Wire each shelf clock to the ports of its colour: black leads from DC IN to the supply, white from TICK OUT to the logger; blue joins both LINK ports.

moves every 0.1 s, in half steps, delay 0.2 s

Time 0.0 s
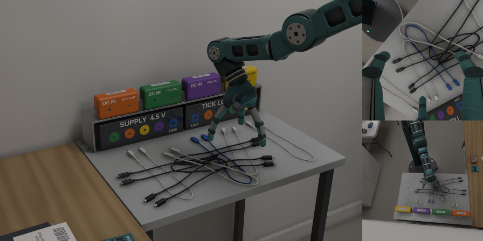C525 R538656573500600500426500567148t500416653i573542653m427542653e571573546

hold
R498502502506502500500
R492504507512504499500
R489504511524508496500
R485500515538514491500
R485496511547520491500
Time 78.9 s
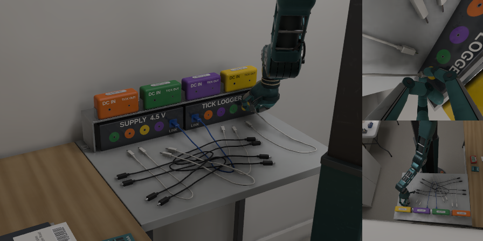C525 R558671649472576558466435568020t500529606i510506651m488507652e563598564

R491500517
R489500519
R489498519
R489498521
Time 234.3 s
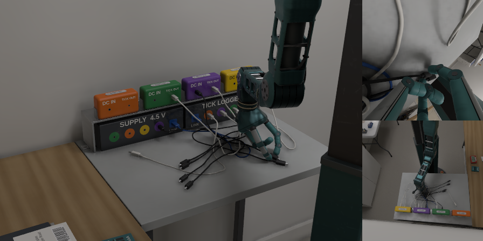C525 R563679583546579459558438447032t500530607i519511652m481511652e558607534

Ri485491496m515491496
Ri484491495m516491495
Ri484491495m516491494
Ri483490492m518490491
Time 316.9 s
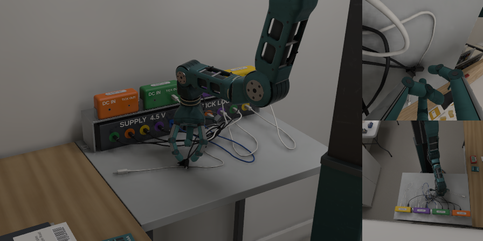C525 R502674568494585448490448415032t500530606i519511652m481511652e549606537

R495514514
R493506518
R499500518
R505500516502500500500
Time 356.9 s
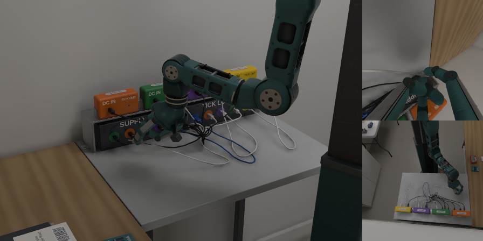C525 R470656562435574515428433517020t500529605i512507652m490506651e554607528

R498472536500558500500
R499474538500556500500
R493480547500552498500
R487484551498546498500
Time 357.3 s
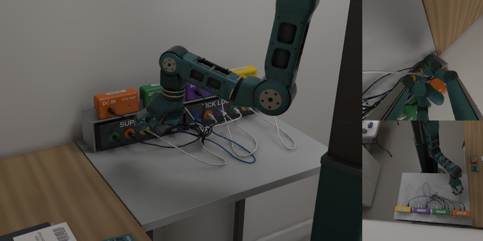C525 R471648570448573544444432547020t500529605i512507652m490506651e550607529

R481492551496534498500
R477500550496520498500
R477504546496510496500
R479504542496508496500
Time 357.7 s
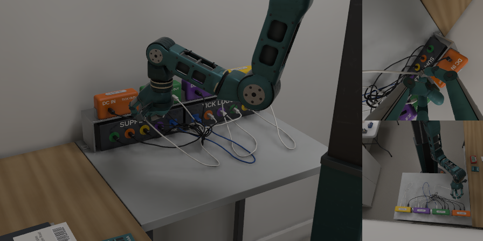C525 R469646579463575555458433562020t500529606i512507652m490506651e542605533

R478504538496506498500
R480502533496504498500
R489500521
R496500506500502500500
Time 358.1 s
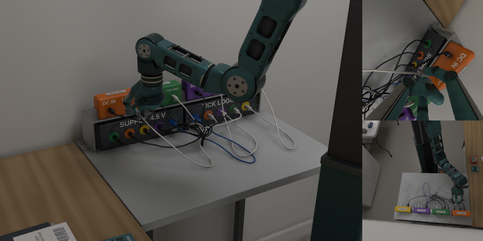C525 R465647588468577555461436566020t500529605i512507652m490506651e534602539

hold
hold
hold
hold
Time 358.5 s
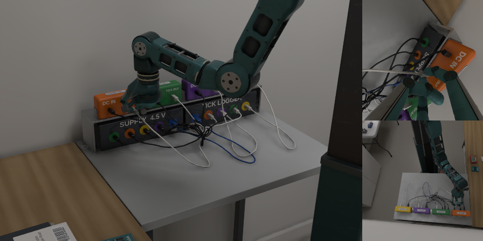C525 R463647591469578555462437568020t500529606i512507652m490506651e532601540

hold
R498500506500496500500
R499498510502494500500
R497498512
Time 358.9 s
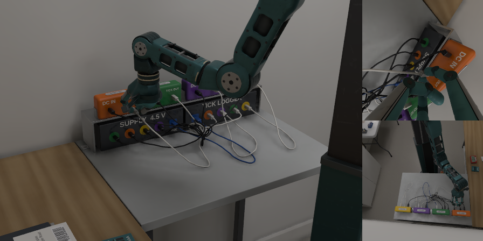C525 R463647591469578555462437567020t500529605i512507652m490506651e532601540

R495498510
R497500508
R498500504
hold
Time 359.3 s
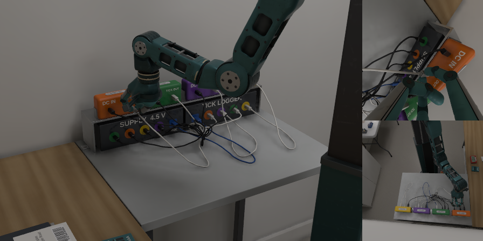C525 R462647593468577555460436566020t500529605i512507652m490506651e531601541

hold
R498498502
R496498504
R495500508
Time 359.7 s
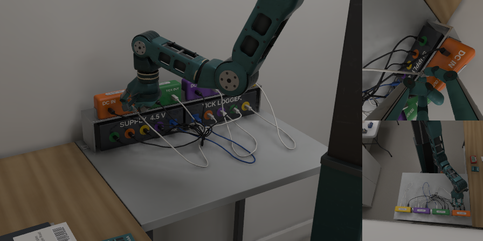C525 R462647593468577555460436566020t500529605i512507652m490506651e531601542

R495500508
R495500510
R493500513
R491500515
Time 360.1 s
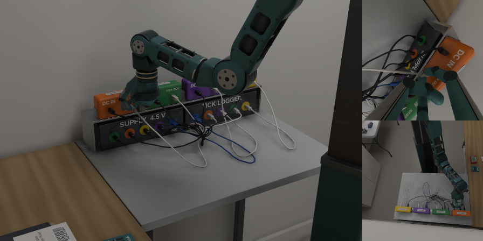C525 R461647595468577555460436566020t500529605i511507651m490506651e530600542

R491500517
R489500517
R489500517
R491500515
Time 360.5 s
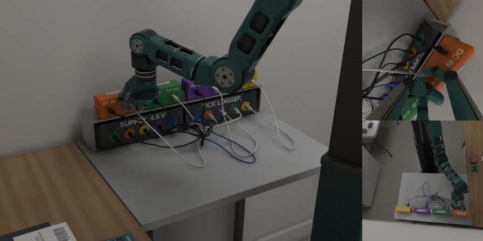C525 R460647597468577555460437566019t500529606i511507651m490506651e528599544

R493500513500500502500
hold
hold
R498500504
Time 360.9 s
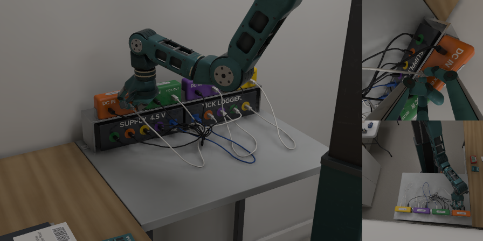C525 R460647597467578554460437566019t500529605i511507651m490506651e528599545

R502500496
R504500496
hold
hold
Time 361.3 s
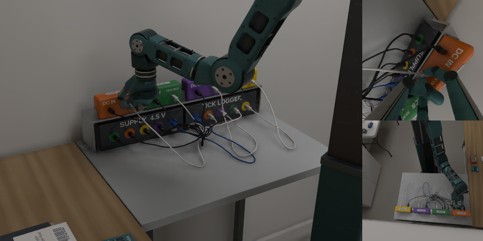C525 R460647597467577555460436566019t500529605i511507651m490506651e529599544

hold
Ri498499498m501499497
Ri510506499m490506499
Ri510506498
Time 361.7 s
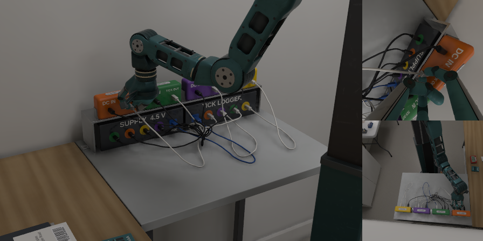C525 R460647597467577555460436566020t500529605i512507651m489506651e529599544

Rt500500501i510506498m490506498
Ri505503501m493504501
Ri500500502m499501502
Ri497498502m501499503
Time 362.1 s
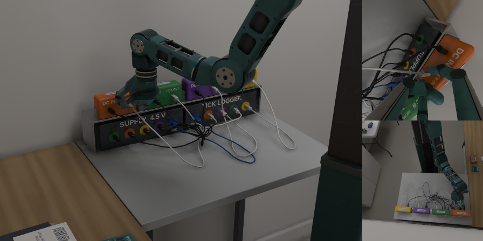C525 R461647596467577555460436566036t500529606i522513650m479512649e529600543

Ri496498501m503498502
Ri497499501
hold
hold
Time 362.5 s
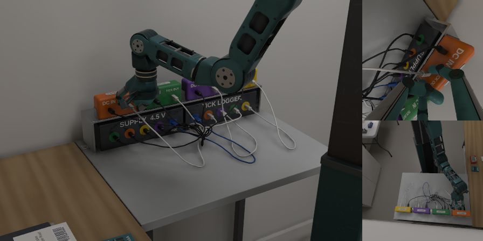C525 R461647596467577555460436566032t500529606i519511652m481511652e529600543

R511494479500500502500
R521486456500504504500m500500501
R526476444498514506500
R526468446495526508500
R519466459491538513500
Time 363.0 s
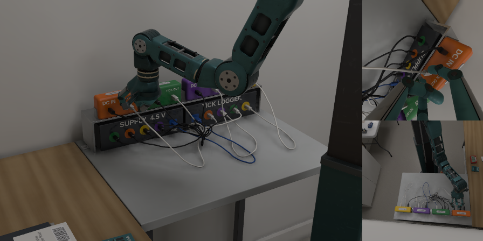C525 R462645592467577555462436566032t500529606i519511652m481511652e532601541

R514466473487548515500
R519470485487552515500
R525472490487552517500
R534474492489552517500
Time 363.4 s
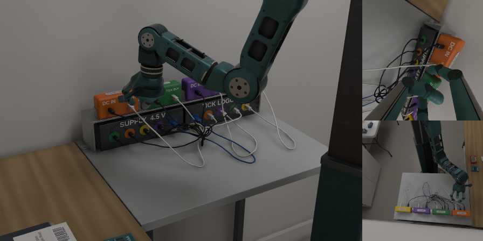C525 R467638583475577558485438577032t500529606i519511652m481511653e536603537

R540474495489552517500
R542476495491552517500
R542476495491552519500
R542476495493552518500
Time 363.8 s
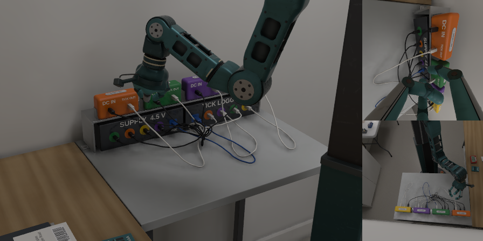C525 R475632581489581558527446580032t500529606i519511652m481511653e540605535

R542476497495550518500
R544476497497552518500
R544474495499552518500
R544474493501552520500
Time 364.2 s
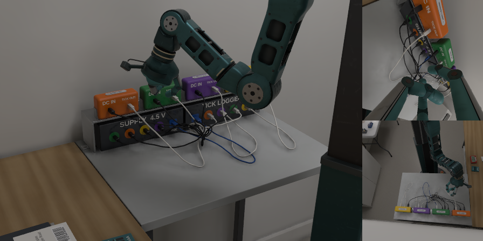C525 R484627581499582557561455566032t500529606i519511652m481511653e546606533

R542474493503550520500
R542476495505550518500
R542476495507550518500
R544476495509552517500
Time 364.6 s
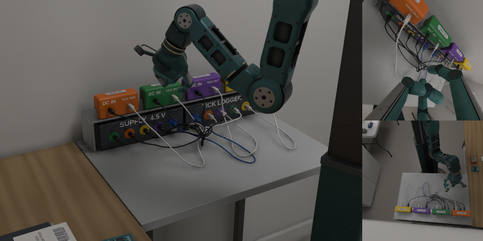C525 R493622579508582556586466538032t500529606i519511652m481511653e552607529

R544474495511552517500
R544474495511550515500
R544474495513550513500
R546474495515550513500
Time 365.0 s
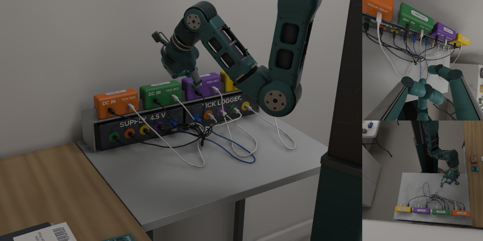C525 R503616578519580556597476502032t500529606i519511652m481511653e557607526

R544474493515550513500
R546474493517550511500
R546474495517550509500
R548474495518550507500
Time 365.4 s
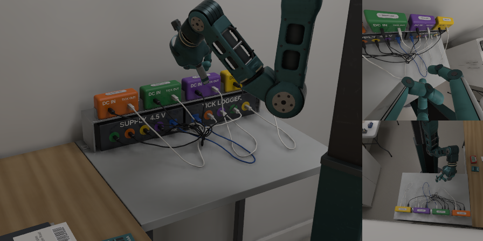C525 R512611577531577555593488465032t500529606i519511652m481511653e559607526

R548472495518550505500
R548472495520550503500
R548472495520550503500
R550474495520548501500
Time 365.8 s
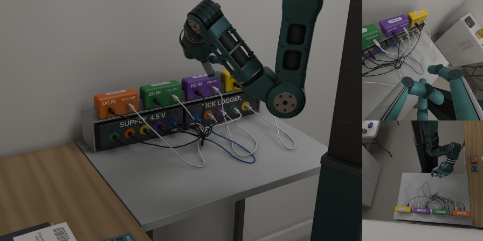C525 R522606576544573552578497438032t500529606i519511652m481511653e558607526

R548474495518546499500
R538478495516536499500
R528484498512526497500
R516492499506514498500
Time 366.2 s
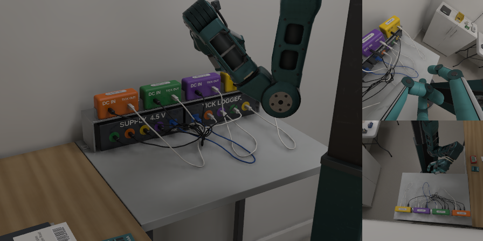C525 R533600574561567543549510414032t500529606i519511652m481511653e554607526

hold
hold
hold
hold
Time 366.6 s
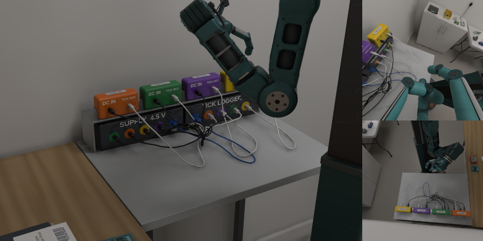C525 R536598574565565540542513410032t500529606i519511652m481511653e554607526

hold
hold
hold
hold
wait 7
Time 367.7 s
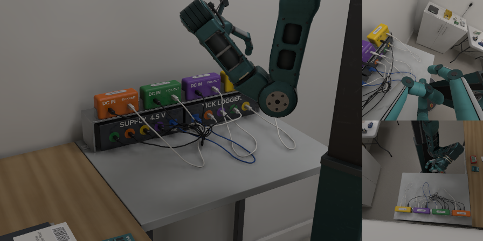C525 R536598574565565540542513410032t500529606i519511652m481511653e554607526

hold
hold
hold
hold
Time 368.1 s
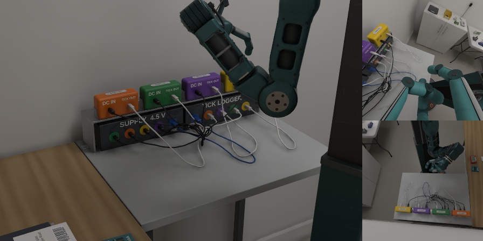C525 R536598574565565540542513410032t500529606i519511652m481511653e554607526

done
